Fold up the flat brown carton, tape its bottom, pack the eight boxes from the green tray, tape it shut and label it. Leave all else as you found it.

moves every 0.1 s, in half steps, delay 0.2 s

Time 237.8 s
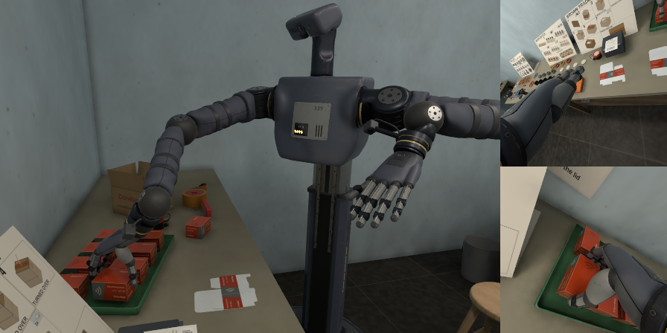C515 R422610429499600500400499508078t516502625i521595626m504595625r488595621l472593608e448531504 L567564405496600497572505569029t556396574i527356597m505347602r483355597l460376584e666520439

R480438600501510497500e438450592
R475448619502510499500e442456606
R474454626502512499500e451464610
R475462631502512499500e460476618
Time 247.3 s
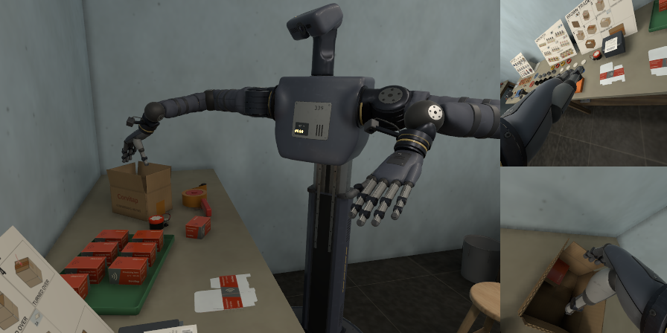C515 R391573561502600504411500546096t515490624i521604625m504604625r487604622l472603603e454518617 L568563406496600496572506569029t556396574i527356597m505347602r483355597l460376584e666520439

R505478354515496494500
R505482358510496497500
R499492359505496497500e442490365 Le502500499
R493502358503494498500
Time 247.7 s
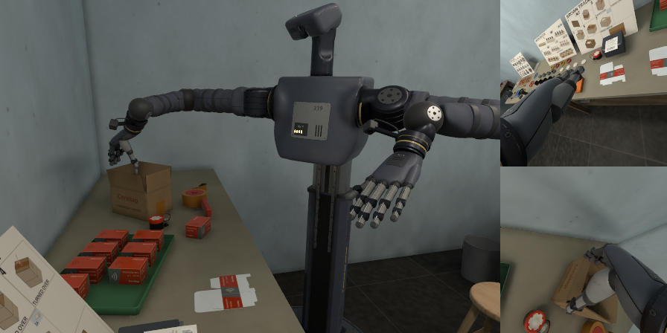C515 R392569529506599514410500543096t515490624i521604625m504604625r487604622l472603603e435517589 L567564405496600496572505569029t556396574i527356597m505347602r483355597l460376584e666520439

R501520358502490499500
R515540364500486500500
R529554374498482501500
R540564382498480501500e502518397
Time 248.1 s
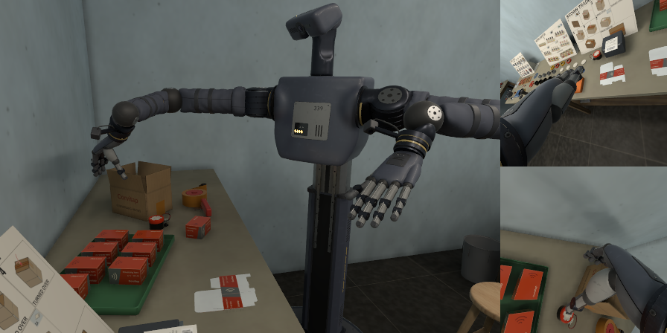C515 R392572502507598516408501538096t515490624i521604625m504604625r487604622l472603603e428516567 L567564405496600497572505569029t556396574i527356597m505347602r483355597l460376584e666520439

R550570387498478501500
R557568388498478501500
R566568392498478501500
R573564395498478501500
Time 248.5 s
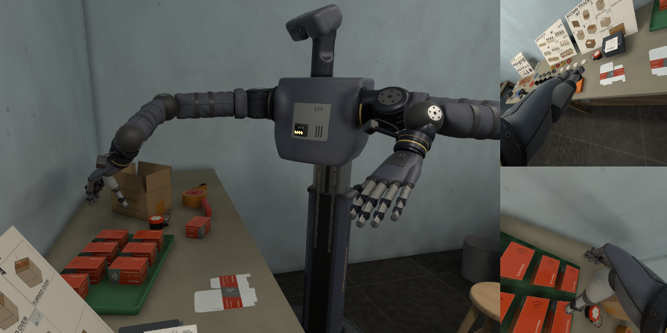C515 R403588472504598517402500522096t515490624i521604625m504604625r487604622l472603603e430523538 L567564405496600496572505569029t556396574i527356597m505347602r483355597l460376584e666521439

R578560396498480501500e540532407
R576552404500482500500e546528413
R547530442500488500500e530514448
R516510484e509502483
